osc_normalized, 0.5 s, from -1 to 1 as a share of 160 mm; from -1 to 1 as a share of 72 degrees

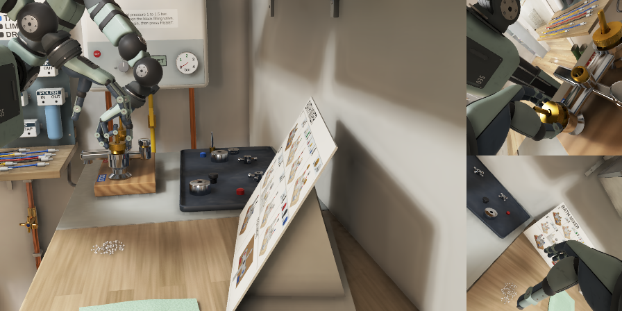R 402 -211 248, 0 0 -100, 100 0 0, 81, tips 13 -10 103, 18 89 104, 3 90 105, -11 90 102. L 360 82 122, 3 2 -100, 100 -1 3, 38, tips 14 -13 105, 20 -65 105, 5 -64 105, -9 -34 51. Base. Camera 663 -1212 433, -1 97 -26, 100 0 -2

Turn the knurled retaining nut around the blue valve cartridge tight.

[0.002, 0.009, 0.001, 0.000, 0.000, 0.000, -1.00, 0.000, 0.000, 0.000, 0.000, 0.000, 0.000, 0.000, 0.000, 0.000, 0.000, 0.000, 0.000, -0.002, 0.009, -0.006, -0.025, -0.010, 0.651, -0.11, 0.000, 0.020, 0.001, 0.001, -0.023, 0.001, 0.000, -0.019, 0.001, 0.000, 0.000, 0.000, 0.000, 0.000, 0.000]
